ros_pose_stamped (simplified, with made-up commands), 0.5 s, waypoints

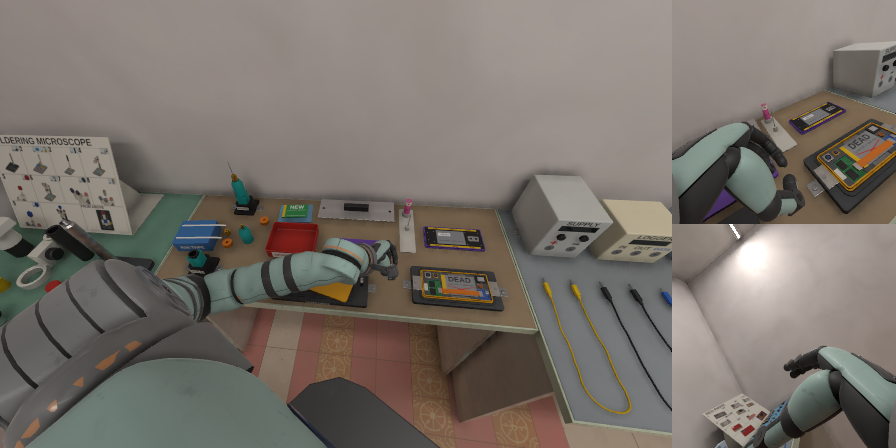R 296 -393 159, 100 5 8, 2 -93 36, 81, tips 13 -10 103, 18 89 104, 3 90 105. L 432 160 106, 21 -49 -85, -92 -40 1, 5, tips 14 -25 90, 16 -49 89, 5 -37 62. Base. Head 37 45. Camera 98 49 659, 50 42 -76, 60 -80 -5
right_pose: {position: {x: 0.2959, y: -0.3929, z: 0.1591}, orientation: {x: 0.663, y: 0.141, z: 0.726, w: 0.114}}
right_gripper: {position: 0.0806}
right_thumb: {thumb_x: 0.0126, thumb_y: -0.0103, thumb_z: 0.1033}
right_index: {index_x: 0.0178, index_y: 0.0890, index_z: 0.1043}
right_middle: {middle_x: 0.0034, middle_y: 0.0896, middle_z: 0.1053}
left_pose: {position: {x: 0.4317, y: 0.1603, z: 0.1060}, orientation: {x: 0.804, y: -0.525, z: 0.230, w: 0.154}}
left_gripper: {position: 0.0050}
left_thumb: {thumb_x: 0.0144, thumb_y: -0.0255, thumb_z: 0.0897}
left_index: {index_x: 0.0158, index_y: -0.0494, index_z: 0.0893}
left_middle: {middle_x: 0.0051, middle_y: -0.0368, middle_z: 0.0616}
base: {forward: 0.0000, left: 0.0000, turn_left: 0.000}
head: {pan: 0.646, tilt: 0.794}

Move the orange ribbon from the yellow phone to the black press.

right_pose: {position: {x: 0.2963, y: -0.3936, z: 0.1587}, orientation: {x: 0.663, y: 0.141, z: 0.726, w: 0.114}}
left_pose: {position: {x: 0.4821, y: 0.0716, z: 0.0684}, orientation: {x: 0.823, y: -0.495, z: 0.239, w: 0.144}}
left_gripper: {position: 0.0064}
left_thumb: {thumb_x: 0.0144, thumb_y: -0.0256, thumb_z: 0.0905}
left_index: {index_x: 0.0149, index_y: -0.0529, index_z: 0.0913}
left_middle: {middle_x: 0.0051, middle_y: -0.0363, middle_z: 0.0624}
base: {forward: -0.0001, left: 0.0000, turn_left: 0.000}
head: {pan: 0.644, tilt: 0.793}
